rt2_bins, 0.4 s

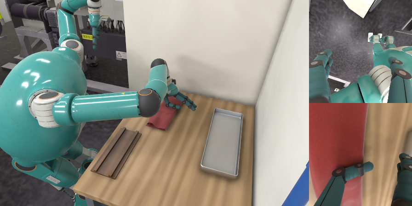R 572 -50 889, 35 -21 -91, 79 -45 41, 57, tips 0 17 126, 12 91 138, -12 91 138. L 197 328 1099, -11 -1 -99, 0 -100 1, 126, tips 0 75 145, 12 -74 147, -12 -74 147. Base. Camera 340 -891 1583, 12 79 -60, 99 -14 1

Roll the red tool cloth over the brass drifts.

0 101 144 129 128 128 128 116 128 120 134 128 128 128 128 128 128 128 128 128 128 128 128 0 128 128 128 128 128 128 128 128 128 128 128 128
